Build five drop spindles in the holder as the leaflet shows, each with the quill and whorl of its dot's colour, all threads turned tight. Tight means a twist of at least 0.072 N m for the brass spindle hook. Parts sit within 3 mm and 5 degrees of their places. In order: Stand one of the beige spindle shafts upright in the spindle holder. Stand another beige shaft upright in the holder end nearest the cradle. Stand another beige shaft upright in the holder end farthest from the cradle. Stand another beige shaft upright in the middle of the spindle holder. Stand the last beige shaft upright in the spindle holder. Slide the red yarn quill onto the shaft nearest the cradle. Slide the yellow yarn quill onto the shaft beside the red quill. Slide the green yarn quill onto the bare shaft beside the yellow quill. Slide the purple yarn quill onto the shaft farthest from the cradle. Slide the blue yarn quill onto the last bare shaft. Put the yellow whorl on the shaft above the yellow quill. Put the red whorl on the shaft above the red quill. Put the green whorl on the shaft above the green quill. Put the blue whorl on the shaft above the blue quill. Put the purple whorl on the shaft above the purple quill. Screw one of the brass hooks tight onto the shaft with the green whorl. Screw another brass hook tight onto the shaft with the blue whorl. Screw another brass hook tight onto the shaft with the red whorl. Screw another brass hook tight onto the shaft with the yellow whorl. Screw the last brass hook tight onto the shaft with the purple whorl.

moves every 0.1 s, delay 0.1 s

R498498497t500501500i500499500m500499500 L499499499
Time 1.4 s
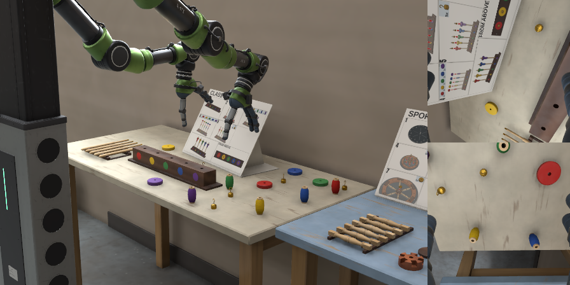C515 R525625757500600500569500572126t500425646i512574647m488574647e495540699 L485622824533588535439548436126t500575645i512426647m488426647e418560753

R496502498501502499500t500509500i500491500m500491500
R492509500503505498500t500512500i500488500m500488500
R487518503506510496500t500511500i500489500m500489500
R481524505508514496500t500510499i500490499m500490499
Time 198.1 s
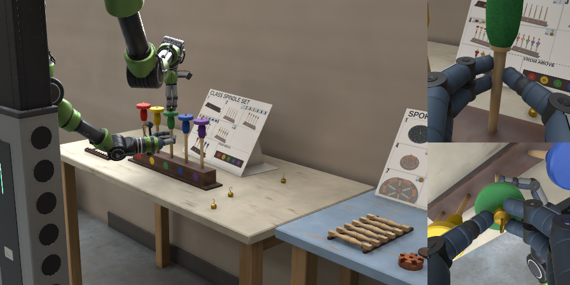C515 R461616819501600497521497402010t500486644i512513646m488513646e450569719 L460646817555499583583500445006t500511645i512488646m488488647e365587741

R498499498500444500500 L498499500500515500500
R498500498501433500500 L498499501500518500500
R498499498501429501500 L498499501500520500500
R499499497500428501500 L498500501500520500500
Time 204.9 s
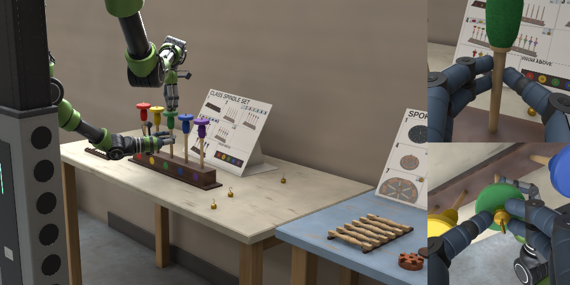C515 R461616819502600497544496410013t500485644i512515646m488516646e451568720 L460646817560499580580500440006t500511645i512488646m488488647e364588741

R498499498500429501500 L498499501500520500500
R499499497500428501500 L498500501500520500500
R498498497500431501500 L498499501500519500500
R499498497501437501500t500501501i500498501m500498501 L498499501500517500500
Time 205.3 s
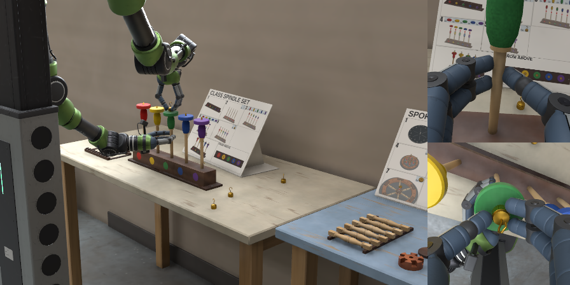C515 R461617819504600499596496473014t500485644i512515646m488516646e456559728 L460646817577499564564500423006t500511645i512488646m488488647e366587745

R499498497500454501500t500502501i500497501m500497501 L498499500500513500500
hold
R499499498500508500500t500502499i500498499m500498499 L500499498500498500500
R500499499500535500500t500506497i500495497m500496497 L501499497500490500500
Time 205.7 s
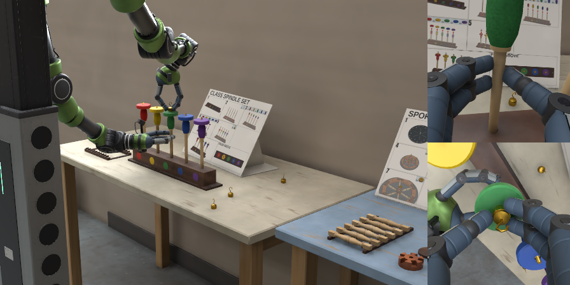C515 R460616819503600501598497522011t500485645i512513647m488514647e457548738 L460646818585499553553500415006t500511645i512488646m488488647e368586751

R501499499500556500500t500504498i500497498m500497498 L502499496500484500500
R501498500500566500500t500505498i500496498m500496498 L502499496500482500500
R500498500501571500500t500506497i500495498m500495498 L502499496500480500500
R500499500501572500500t500507497i500494498m500494498 L501499497500480500500
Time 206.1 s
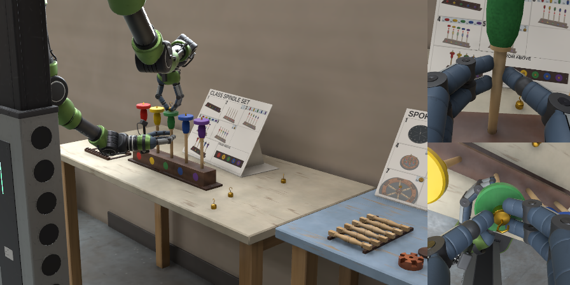C515 R461617819504600498591496459009t500487644i512512646m488513646e456558730 L460646817574499567567500426006t500511645i512488646m488488647e366587745

R500499500501570500500t500508497i500493498m500493498 L501500497500481500500
R501498500502563500500t500506497i500494498m500494498 L501500497500483500500
R501498500502546500500t500502499i500499499m500498499 L501500498500488501500
Rt500499500i500501500m500501500
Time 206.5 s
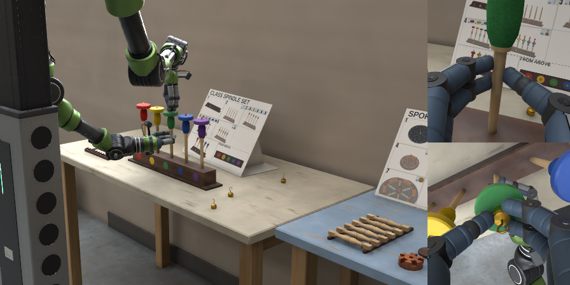C515 R461617819501600496533496406008t500487644i512512646m488513646e452567720 L460646817557499582582500443006t500511645i512488646m488488647e365587741

R499499499500493500500t500498500i500503500m500503500 L499499499500502500500
R498499499500465500500i500502500m500502500 L499499500500509499500
R498499498500444500500 L498499501500515499500
R498499498500433500500 L498499501500518500500
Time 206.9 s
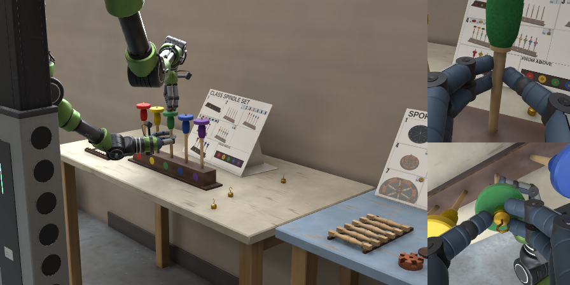C515 R461616819502600497543496410013t500485644i512514646m488515646e451568720 L460646817560499580580500440006t500511645i512488646m488488647e364588741

R499499497500429500500m500499500 L498500501500520501500
R499498497500428501500 L498500501500520501500
R499498497500431501500 L498499501500519500500
R499498498500437501500t500500502i500498501m500498501 L498499501500517500500
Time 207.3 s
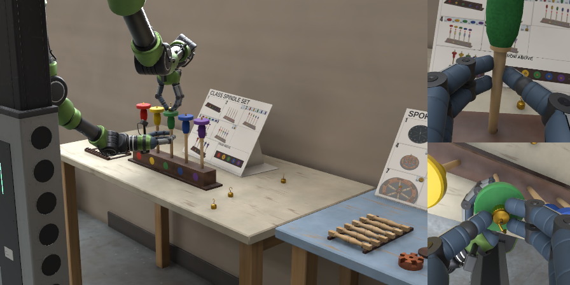C515 R461617819504600499596496473013t500485644i512515646m488515646e456559728 L460646817577500564564501423006t500511645i512488646m488488647e366587745

R499498497500454501500t500501502m500497501 L499499500500513500500
Rt500502501
R499499498500507501500t500504499i500496499m500497499 L500499498500498500500
R500499499500535500500t500508496i500492497m500494497 L501499497500490500500
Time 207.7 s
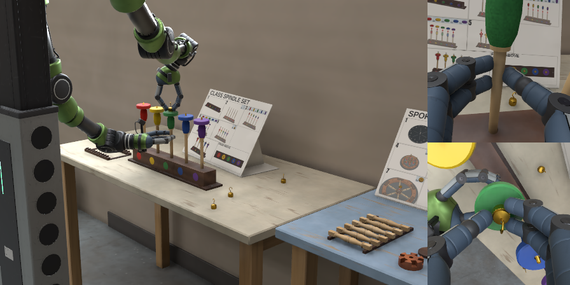C515 R460616819503600501598497522011t500485646i512514647m488513647e457548738 L460646818585500553553500415006t500511645i512488646m488488647e368586750

R500500499500556500500t500509495i500491496m500492496 L502499496500484500500
R501499499501567500500t500507497i500494498m500495498 L502499496500482500500
R500498500501571500500t500508497i500492497m500493498 L501499496500480500500
R500498501501572500500t500511496i500490496m500491497 L501499497500480500500
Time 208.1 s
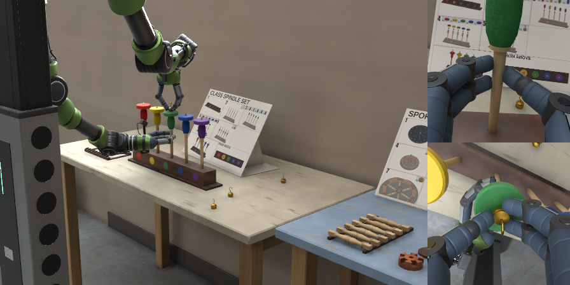C515 R461617819504600498591496459008t500487644i512512646m488512646e456558729 L460646817574499567567500426006t500511645i512488646m488488647e366587745

R500499501501569500500 L501499497500481500500
R500499500501563500500t500509496i500492497m500493497 L501500497500483500500
R501499500501546500500t500503499i500498499m500498499 L501500497500488500500
R500498500501528500500t500499500i500501500m500501500 L501500498500493500500
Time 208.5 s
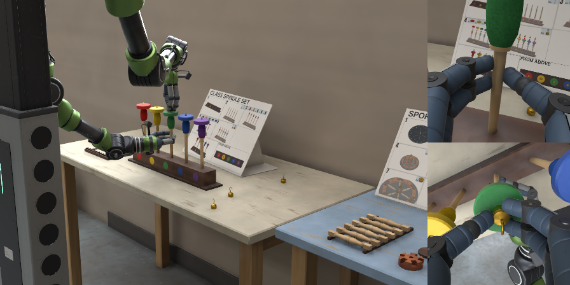C515 R461617819501600496533496406007t500487644i512512646m488511646e452567720 L460646817557499582582500443006t500511645i512488646m488488647e364588741

R500498499501512500500t500497500i500502500m500502500
Rt500497500i500503500m500503500 L499500499500499500500
hold
hold
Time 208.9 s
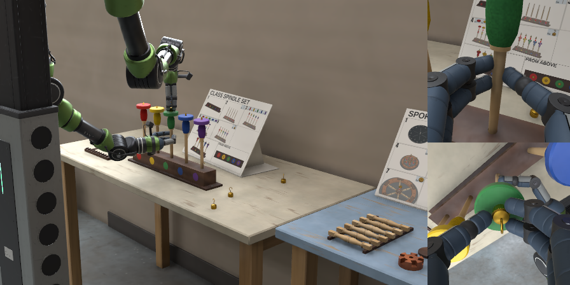C515 R461616819500600497517497402013t500484644i512515646m488514646e450569719 L460646817554500584584500446006t500511645i512488646m488488647e365587741

Rt500501500 L500499498
R500500499t500501500
hold
R500500499500490500500 L500499499500503500500t500488495m500513494
R499499498500471500500 L499499500500508500500
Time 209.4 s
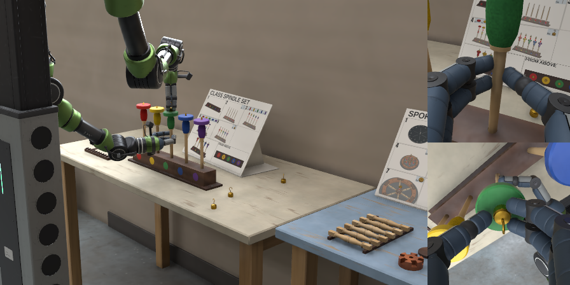C515 R461616819501600497517497402014t500485644i512516646m488515646e450569719 L460646817554500584584500446006t500511645i512488646m488488647e365588741

R499499497500452500500 L498499500500513500500
R498499498500438500500 L498499501500517500500
R498500498500431500500t500499500i500501500m500501500 L498499501500519500500
R499499498501427501500 L498499501500520500500
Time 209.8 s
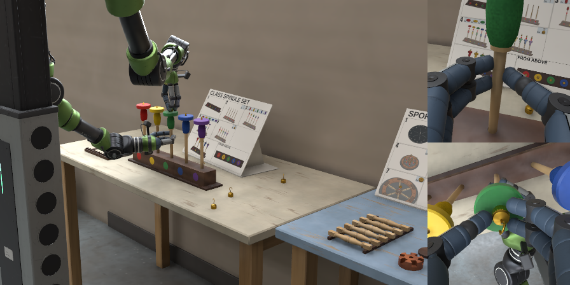C515 R461617819503600497560496420014t500485644i512516646m488515646e453566722 L460646817564499577577500436006t500511645i512488646m488488646e364587742

R499499498500429501500t500498500 L498500501500519500500
R499499497500432501500t500498501m500501500 L499499501500518500500
R499498497500445501500t500503501i500495500m500496500 L499499501500515500500
R499498497500464501500t500503501 L499499500500510500500
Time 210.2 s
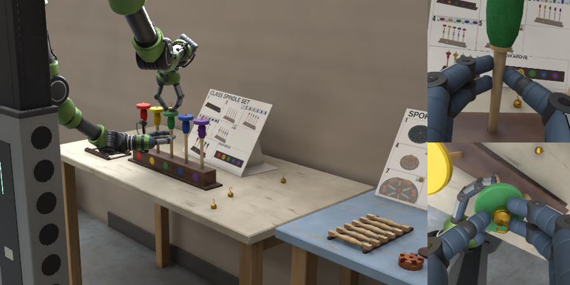C515 R461617819504600500600496492017t500483645i512517647m488516646e457554733 L460646817580499560560500420006t500511645i512488646m488488646e367587747

R499498498500492501500t500499500i500499500m500500501 L499499499500502500500
R499499499500522500500t500503498i500497498m500498499 L500499497500494500500
R500499499500546500500t500507497i500494498m500495498 L502499496500487500500
R501499499500562500500t500512495i500491496m500491496 L502499496501483500500
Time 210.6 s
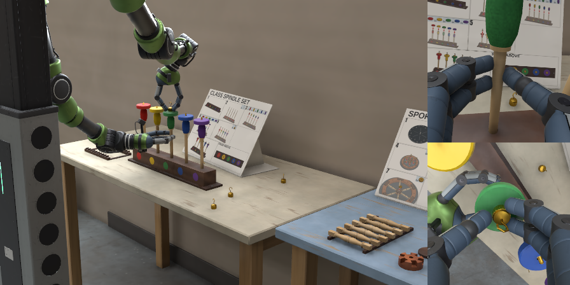C515 R460617819503600500599497513013t500484645i512514646m488514647e457550736 L460646818584499555555500416006t500511645i512488646m488488646e368587749

R501499499501570500500t500509497i500493498m500492497 L502499496500481500500
R501499500501573500500t500509496i500493497m500491496 L502499497500480500500
R500499500501571500500t500509496i500493497 L501499497500480500500
R500499501501567500500t500510496i500492497m500490496 L501499497500482500500
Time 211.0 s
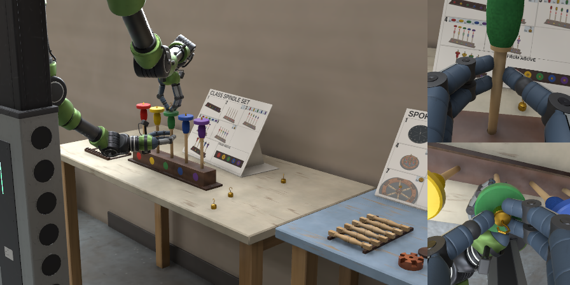C515 R461617819503600497580496440008t500488644i512512645m488513646e455563725 L460646817570499572572500430006t500511645i512488646m488488646e365587743

R500499501501555500500t500505499i500496499m500495499 L501500497500485500500
R500498500501536500500t500499500i500500501m500501500 L501500498500490500500
R500498499501508500500t500498500i500502500m500502500 L500500499500498500500
R499499498500478500500t500498500i500502500m500502500 L499499499500506500500
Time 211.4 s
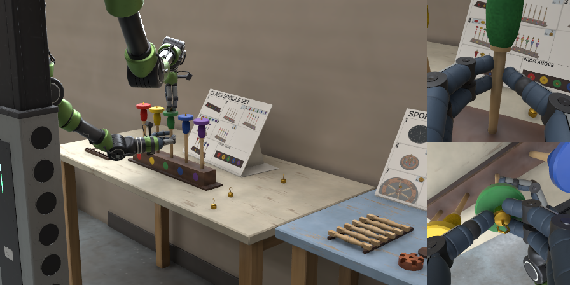C515 R461617819500600496523496403009t500487644i512512646m488514646e450568719 L460646817555499584584500445006t500511645i512488646m488488646e365587741

R499499498500454499500 L499499500500513500500
R498499498500438500500 L498499501500517500500
R498499498501431500500 L498499501500519500500
R499499498501428501500 L498500501500520500500
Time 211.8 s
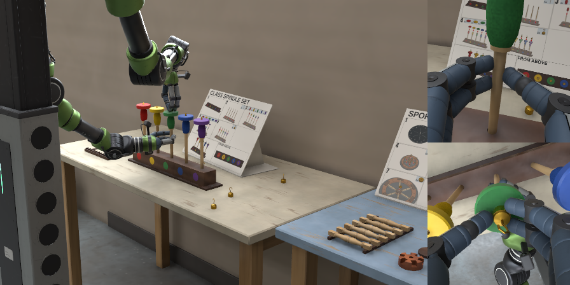C515 R461617819503600496560495420013t500485644i512515646m488515646e453566722 L460646817564499577577500436006t500511645i512488646m488488646e365587742

R499499497500429501500 L498500501500520500500
R499498497500432501500 L498499501500519500500
R499498497500445501500t500499501 L498499501500515501500
R499498497500464501500t500504499i500496499m500496499 L499499500500510501500
